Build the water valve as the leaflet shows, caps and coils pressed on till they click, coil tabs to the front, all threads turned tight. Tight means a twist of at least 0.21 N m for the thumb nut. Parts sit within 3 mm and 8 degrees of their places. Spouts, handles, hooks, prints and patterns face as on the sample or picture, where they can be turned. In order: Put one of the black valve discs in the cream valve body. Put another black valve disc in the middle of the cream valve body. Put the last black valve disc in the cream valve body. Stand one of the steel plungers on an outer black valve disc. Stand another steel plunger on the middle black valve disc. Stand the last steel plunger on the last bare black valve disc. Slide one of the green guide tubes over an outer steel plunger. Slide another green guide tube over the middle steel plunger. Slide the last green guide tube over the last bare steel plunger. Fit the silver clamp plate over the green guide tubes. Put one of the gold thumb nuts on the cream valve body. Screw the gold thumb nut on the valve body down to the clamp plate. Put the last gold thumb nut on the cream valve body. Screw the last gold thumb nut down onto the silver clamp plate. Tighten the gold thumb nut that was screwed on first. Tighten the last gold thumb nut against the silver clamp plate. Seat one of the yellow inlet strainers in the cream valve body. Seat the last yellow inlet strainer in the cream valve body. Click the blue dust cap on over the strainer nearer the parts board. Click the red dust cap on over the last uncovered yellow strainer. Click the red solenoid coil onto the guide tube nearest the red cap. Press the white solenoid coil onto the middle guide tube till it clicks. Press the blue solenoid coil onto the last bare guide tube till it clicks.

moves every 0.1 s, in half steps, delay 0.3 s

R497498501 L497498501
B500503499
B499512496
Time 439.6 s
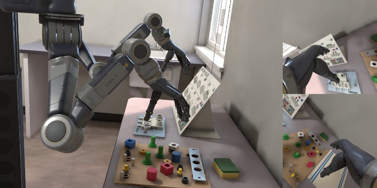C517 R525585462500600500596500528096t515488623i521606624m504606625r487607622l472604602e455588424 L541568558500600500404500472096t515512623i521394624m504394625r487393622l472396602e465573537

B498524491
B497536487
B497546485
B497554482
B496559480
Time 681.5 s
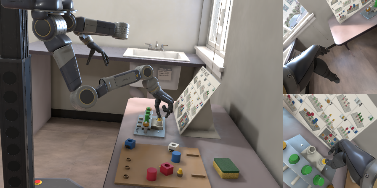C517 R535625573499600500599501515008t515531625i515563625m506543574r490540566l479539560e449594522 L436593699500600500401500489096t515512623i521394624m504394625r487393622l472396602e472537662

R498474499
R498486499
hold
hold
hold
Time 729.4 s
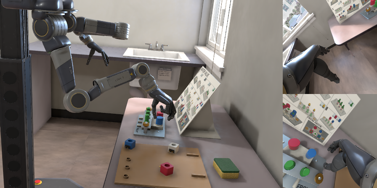C517 R532621554502600500599498490047t515516625i524578626m506577625r490540566l479539559e443597518 L436593698500600500401500489096t515512623i521394624m504394625r487393622l472396602e472537662

R499498389500532500500
R498498390497530501500
R500500391497530501500
R501500389500532500500
R501500389500532500500
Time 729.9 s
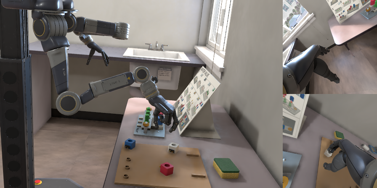C517 R533621524501600500592499461047t515516625i524578626m506577625r490540566l479539559e437598514 L436593698500600500401500489096t515512623i521394624m504394625r487393622l472396602e472537662

R501498389500530500500e510488474
R501498389500530500500e513484471
R499500393500532500500e516484474
R498514408500528500500
R499528427498524499500
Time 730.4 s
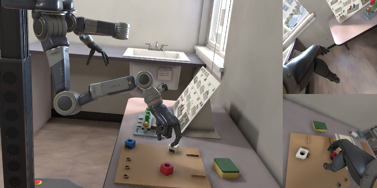C517 R533621493500600500577500436047t515516625i524578626m506577625r490540566l479539559e438596510 L436593698500600500401500489096t515512623i521394624m504394625r487393622l472396602e472537662

R498536459498514499500
R498536489
R498522499
R499506502
hold
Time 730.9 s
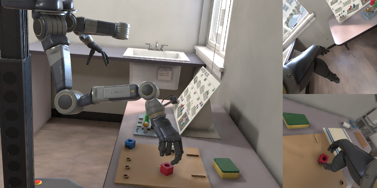C517 R533627474500600500562500422047t515516625i524578626m506577625r490540566l479539559e440594505 L436593698500600500401500489096t515512623i521394624m504394625r487393622l472396602e472537662

hold
hold
hold
hold
R497498501
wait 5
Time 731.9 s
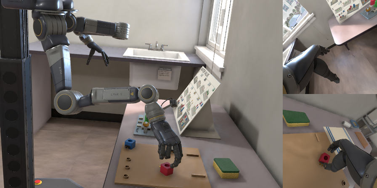C517 R533629474500600500562500422047t515516625i524578626m506577625r490540566l479539559e440594506 L436593698500600500401500489096t515512623i521394624m504394625r487393622l472396602e472537662

R497510501500502500500
R497522501500504500500
R497526501
R498522499
R498514499
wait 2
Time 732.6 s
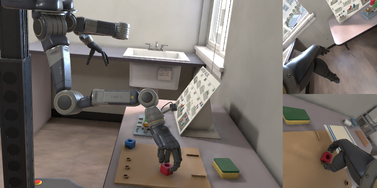C517 R533634474500600500561500420047t515516625i524578626m506577625r490540566l479539559e439595507 L436593698500600500401500489096t515512623i521394624m504394625r487393622l472396602e472537662

Rt500505500i500495500m500496500
Rt500506500m500495500
Ri500495500m500495500
Rt500505500i500494500m500495500
Rt500505500i500495500m500495500
Rt500500499i500499500m500499500
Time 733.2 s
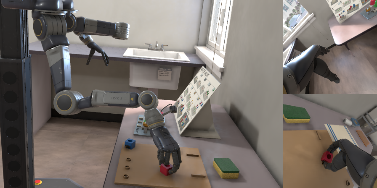C517 R533635474500600500561500421040t515519625i524574626m506574625r490540566l479539559e439595507 L436593698500600500401500489096t515512623i521394624m504394625r487393622l472396602e472537662

Rt501517496i499492498m500492497r500500499l500500499
Rt503534488i498483495m499484494r500500497l501500497
Rt505545480i497477492m499478490
Ri497477492r500500497l501501497
Rt505544480i497475491m499477490r500500497l501501497
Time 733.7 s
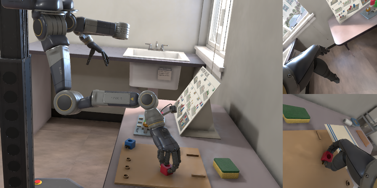C517 R533635474500600500561500421031t515523624i524570625m506570625r490540565l478539559e439595507 L436593698500600500401500489096t515512623i521394624m504394625r487393622l472396602e472537662

hold
Rr500500497l500500498
R497496501
R499482504t505544479r500501497l500500498
R499462508500498500500
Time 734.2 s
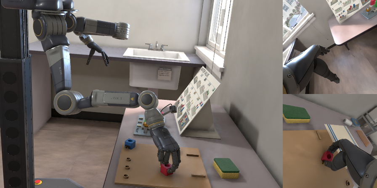C517 R533635474500600500561500421029t515525624i523569625m506569625r490540561l479540554e439595507 L436593698500600500401500489096t515512623i521394624m504394625r487393622l472396602e472537662

R497440526500492500500
R491430548500484500500r500501498l500501499
R488438572500478500500e493504502
R486450589500474500500
R485464597500476500500r499501499l500501499
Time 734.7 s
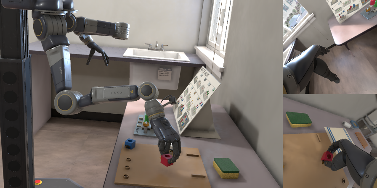C517 R533626478500600500564500423029t515525624i523569625m506569625r490541558l479540552e439595507 L436593698500600500401500489096t515512623i521394624m504394625r487393622l472396602e472537662

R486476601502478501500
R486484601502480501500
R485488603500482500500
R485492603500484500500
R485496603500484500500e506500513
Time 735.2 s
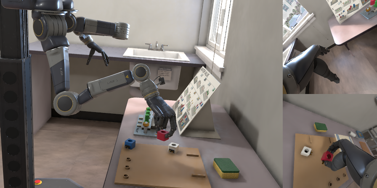C517 R529615504500600500579500439029t515525624i523569625m506569625r490543556l478542551e437597511 L436593698500600500401500489096t515512623i521394624m504394625r487393622l472396602e472537662

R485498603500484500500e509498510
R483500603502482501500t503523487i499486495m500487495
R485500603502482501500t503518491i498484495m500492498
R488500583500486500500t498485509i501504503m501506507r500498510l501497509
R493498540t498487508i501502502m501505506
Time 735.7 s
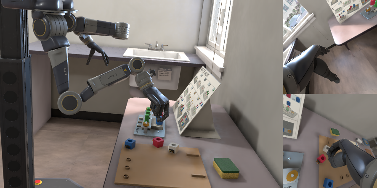C517 R526614533501600499588499453000t517551615i522556622m505551618r490543556l478542551e437598516 L436593698500600500401500489096t515512623i521394624m504394625r487393622l472396602e472537662

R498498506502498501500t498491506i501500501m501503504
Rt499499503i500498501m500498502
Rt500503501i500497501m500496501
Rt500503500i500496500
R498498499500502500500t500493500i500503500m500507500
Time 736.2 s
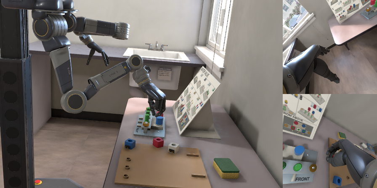C517 R524614547500600500592500460001t515540624i524558625m507554625r490541565l479539559e440598519 L436593699500600500401500489096t515512623i521394624m504394625r487393622l472396602e472537662

R499498497500506500500t500484499i500513499m500516499
R499500491500514500500t500476500i500521500m500523500
R502500477500522500500t500480500i500518500m500519500
R508498462500530500500
R510500446500534500500
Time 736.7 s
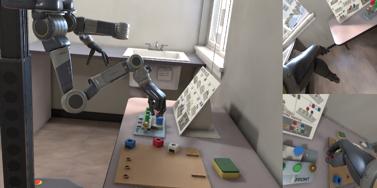C517 R524614547500600500590500457016t515532625i524563625m507563625r490541566l479539559e440598519 L436593699500600500401500489096t515512623i521394624m504394625r487393622l472396602e472537662

R510502440500534500500
R508504450500534500500
R508508462498534499500
R504516472498534499500
R503526474500532500500
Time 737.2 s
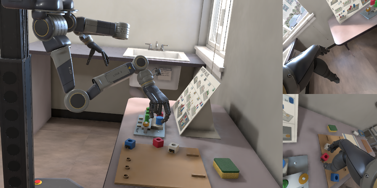C517 R526614534500600500574500433047t515516625i524578625m507578626r490541566l479539559e443597519 L436593698500600500401500489096t515512623i521394624m504394625r487393622l472396602e472537662

R505546476500520500500
R503560480500508500500
R499552487
R498534495
R498516499
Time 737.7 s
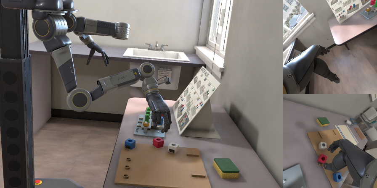C517 R528623527500600500554500416047t515516625i524578625m507578626r490541566l479539559e445596520 L436593699500600500401500489096t515512623i521394624m504394625r487393622l472396602e472537662

hold
hold
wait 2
R498510499e500500494
R497520501501496498500e494502493
R497524501
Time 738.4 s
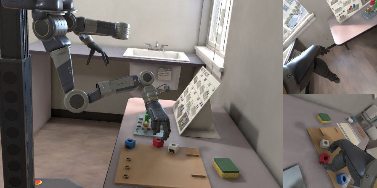C517 R528629526500600500554500416047t515516625i524578625m507578626r490541566l479539559e442597521 L436593698500600500401500489096t515512623i521394624m504394625r487393622l472396602e472537662

R497522501
R498514499
hold
hold
Rt500506500i500496500m500495500
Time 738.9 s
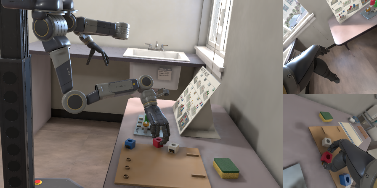C517 R528634526500600500556500417047t515516625i524578625m507578626r490541566l479539559e440598520 L436593698500600500401500489096t515512623i521394624m504394625r487393622l472396602e472537662

Rt500507500i500495500m500494500
Rt500507500i500495500m500494500
Rt500505500i500495500m500494500
Rt500505500i500495500m500494500
Rt500501500i500499500m500499500
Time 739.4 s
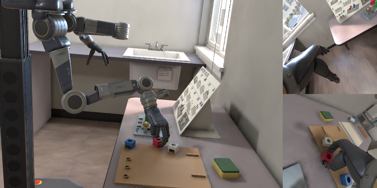C517 R528635526501600500555500417038t515521625i524574625m506573626r490541566l479539559e440598520 L436593698500600500401500489096t515512623i521394624m504394625r487393622l472396602e472537662

Rt501519495i499493498m499492497r500500499l500501499
Rt503536486i498484495m499484493r500500497l501500498
Rt505546477i498477492m499477489l501500497
Rt505544479r500500497l501500497
Rt505544478i497476492m499476489r500500497
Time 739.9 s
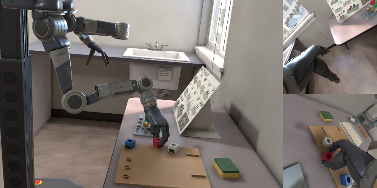C517 R528635526500600500555500417031t515524625i523570625m506570626r490541565l479539559e440598520 L436593698500600500401500489096t515512623i521394624m504394625r487393622l472396602e472537662

Rl501500498
Rr500500497l500500498
R498496499
R498480499r500501497l500501498
R500458500
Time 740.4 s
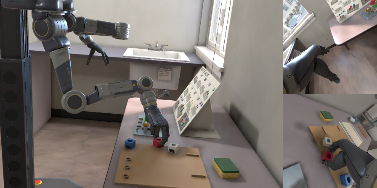C517 R528635526501600500555500417029t515526624i523570625m507570625r490541561l479539555e440598520 L436593698500600500401500489096t515512623i521394624m504394625r487393622l472396602e472537662

R499430502500498500500
R497412507500494500500r500501498l500501499
R493422530499480502500
R488446555499468502500
R484470582500464500500r500501499l500501499
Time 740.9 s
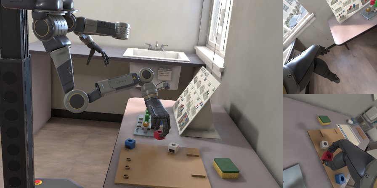C517 R528624527501600500556500417029t515526624i523570625m507570625r490541558l479540552e442597520 L436593698500600500401500489096t515512623i521394624m504394625r487393622l472396602e472537662

R482490600500462500500e505498510
R482498606500462500500e508498512
R483500609500462500500e513496518
R483500609500462500500e516496521
R482498606500462500500e520492520
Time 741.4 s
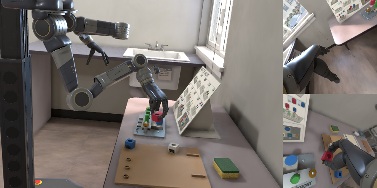C517 R525614547500600500579500439029t515526624i523570625m507570625r490543556l478542551e445596521 L436593698500600500401500489096t515512623i521394624m504394625r487393622l472396602e472537662

R482498606502464501500e524490522
R482500606503464499500e524488526
R481500602501466498500e526488529
R483502590500472500500e526486529
R488504562502478501500
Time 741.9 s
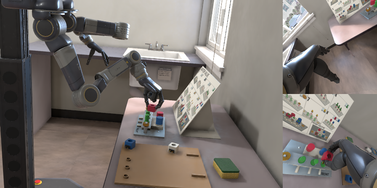C517 R520614577500600499595500470029t515526624i523570625m507570625r490543556l478542551e450594527 L436593699500600500401500489096t515512623i521394624m504394625r487393622l472396602e472537662

R493506531502486501500
R496504509502492501500
hold
hold
hold
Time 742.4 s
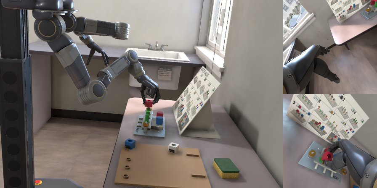C517 R518615595500600499600500491029t515526624i523570625m507570625r490543556l478542551e455591533 L436593699500600500401500489096t515512623i521394624m504394625r487393622l472396602e472537662

hold
hold
hold
hold
hold
R499500497
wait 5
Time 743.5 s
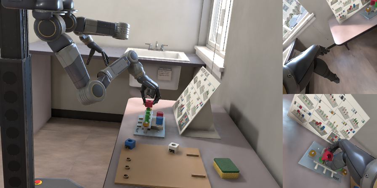C517 R518615595500600500600500492029t515526624i523570625m507570625r490543556l478542551e455592532 L436593699500600500401500489096t515512623i521394624m504394625r487393622l472396602e472537662

hold
R497500497
R497502497
R497504497
R499508497
R499508497
R499508497
R498510499
R498510499
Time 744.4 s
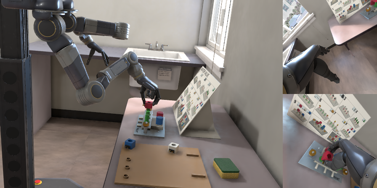C517 R518617595500600500600500492029t515526624i523570625m507570625r490543556l478542551e454592532 L436593699500600500401500489096t515512623i521394624m504394625r487393622l472396602e472537662

R498508499
R499508497
R497510497
R497510497
R499508497
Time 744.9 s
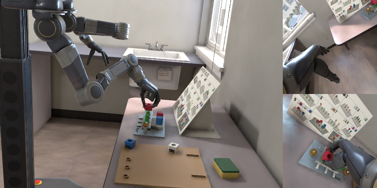C517 R518620595500600500600500492029t515526624i523570625m507570625r490543556l478542551e453593532 L436593699500600500401500489096t515512623i521394624m504394625r487393622l472396602e472537662

R501508498
R498508499
R498508499
R499508497
R499508497
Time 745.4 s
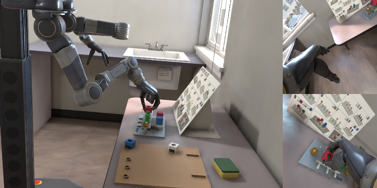C517 R518623595500600500600500492029t515526624i523570625m507570625r490543556l478542551e452594532 L436593699500600500401500489096t515512623i521394624m504394625r487393622l472396602e472537662

R498506499
hold
hold
hold
hold
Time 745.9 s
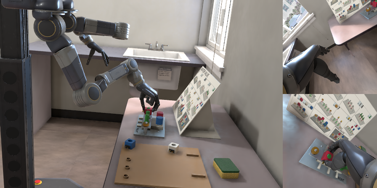C517 R518625595500600500600500492029t515526624i523570625m507570625r490543556l478542551e451594532 L436593699500600500401500489096t515512623i521394624m504394625r487393622l472396602e472537662

hold
R499504497
R499510497
R497516497
R497522497
R499530497
R499536497
R497538497
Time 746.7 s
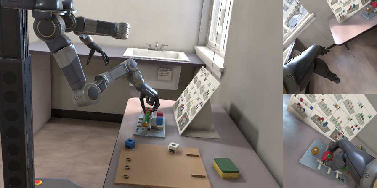C517 R518625595501600500600499492029t515526624i523570625m506570625r490543556l478542551e451594531 L436593699500600500401500489096t515512623i521394624m504394625r487393622l472396602e472537662

R497538497
R497532497
R497524497
R497516497
R497508497
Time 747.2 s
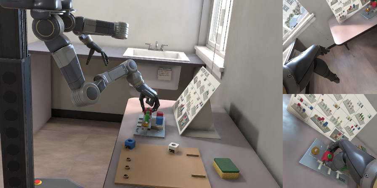C517 R518626595501600501600499492029t514525624i523569625m506569624r490543556l478542551e450594532 L436593698500600500401500489096t515512623i521394624m504394625r487393622l472396602e473537661

R497500497
R497494497
hold
hold
R496494499
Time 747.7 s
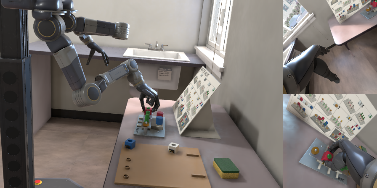C517 R518626595500600500600500492029t515525624i523569625m506569625r490543556l478542551e451594532 L436593699500600500401500489096t515512623i521394624m504394625r487393622l472396602e473537661

R496492499
hold
hold
Rt502524493i499488497m499487496
R499494497t500499500i500499500m500499500
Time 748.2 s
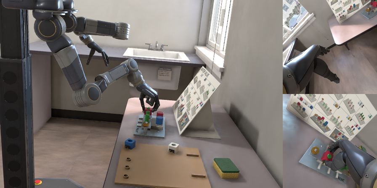C517 R518626595500600500600500492029t515525624i523570625m506570625r490543556l478542551e450594532 L436593699500600500401500489096t515512623i521394624m504394625r487393622l472396602e472537662

Rt500499500i500501500m500501500
R496496499t500498500i500503500m500502500
Rt500498499i500503499m500503499
Rt500493500i500506500m500505500r500499502l500499501
Rt500495500m500505499r500497503l501497503
R499496497i500502501m500502500r500498506l501498505
R500486494500498500500i500498500m500499500r500499504e509494493
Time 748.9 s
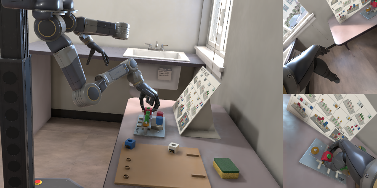C517 R517625595500600500600500492036t515522624i523573625m506573626r490543556l478542551e450594532 L436593699500600500401500489096t515512623i521394624m504394625r487393622l472396602e472537662

R503476486500494500500t500498500i500499500m500501500r500500503l500500502
R507472475501482498500i500501500m500501500r500500502l500500502
R509472465501470498500r500500502
R513474449500466500500r500500502
R520478435500464500500r500500502l500500502
